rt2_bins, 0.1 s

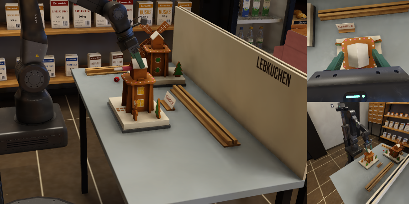R 474 -43 243, 44 -1 -90, -1 -100 0, 77. Base. Camera -9 -1570 775, 31 86 -40, 95 -32 4

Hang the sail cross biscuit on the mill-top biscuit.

0 127 136 141 128 128 128 76 128 128 128
